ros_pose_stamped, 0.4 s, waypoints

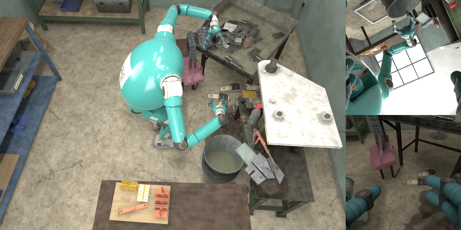R 401 -145 687, 13 88 -46, 99 -14 0, 60, tips 0 -40 145, 12 38 146, -12 38 146. L 420 202 891, -15 -95 -29, 84 -28 47, 126, tips 0 75 145, 12 -74 147, -12 -74 147. Base. Camera 10 -1122 2167, 4 52 -85, 99 -11 -2
right_pose: {position: {x: 0.4009, y: -0.1450, z: 0.6870}, orientation: {x: -0.648, y: -0.559, z: -0.390, w: 0.340}}
right_gripper: {position: 0.0602}
right_thumb: {thumb_x: 0.0000, thumb_y: -0.0397, thumb_z: 0.1454}
right_index: {index_x: 0.0115, index_y: 0.0377, index_z: 0.1465}
right_middle: {middle_x: -0.0115, middle_y: 0.0377, middle_z: 0.1465}
left_pose: {position: {x: 0.4199, y: 0.2016, z: 0.8915}, orientation: {x: 0.722, y: 0.352, z: -0.341, w: 0.488}}
left_gripper: {position: 0.1261}
left_thumb: {thumb_x: 0.0000, thumb_y: 0.0751, thumb_z: 0.1455}
left_index: {index_x: 0.0115, index_y: -0.0740, index_z: 0.1466}
left_middle: {middle_x: -0.0115, middle_y: -0.0740, middle_z: 0.1466}
base: {forward: 0.0000, left: 0.0000, turn_left: 0.000}

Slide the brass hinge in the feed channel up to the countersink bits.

right_pose: {position: {x: 0.3930, y: -0.1681, z: 0.6288}, orientation: {x: -0.679, y: -0.576, z: -0.388, w: 0.238}}
right_gripper: {position: 0.0606}
right_thumb: {thumb_x: 0.0000, thumb_y: -0.0391, thumb_z: 0.1456}
right_index: {index_x: 0.0115, index_y: 0.0384, index_z: 0.1465}
right_middle: {middle_x: -0.0115, middle_y: 0.0384, middle_z: 0.1465}
left_pose: {position: {x: 0.4485, y: 0.1277, z: 0.8700}, orientation: {x: 0.454, y: 0.536, z: -0.515, w: 0.491}}
left_index: {index_x: 0.0115, index_y: -0.0741, index_z: 0.1465}
left_middle: {middle_x: -0.0115, middle_y: -0.0741, middle_z: 0.1465}
base: {forward: -0.0002, left: -0.0001, turn_left: 0.000}
